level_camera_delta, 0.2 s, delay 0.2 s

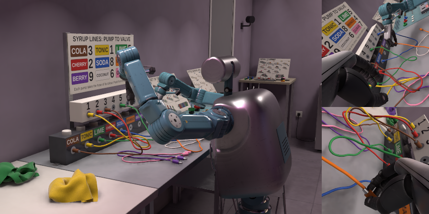R -44 404 1855, -4 99 15, -76 7 -64, 10, tips 15 34 124, 23 59 125, 6 59 125. L -116 233 1440, 0 98 19, 17 19 -97, 24, tips 15 -27 124, 24 -66 125, 6 -67 125. Base. Camera 520, 0 18 98, 100 0 0

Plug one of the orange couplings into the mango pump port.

R501499501500500500490t503527489i498487495m499487494 L502499501500500500501t500500500i500500500m500500500 B514520500
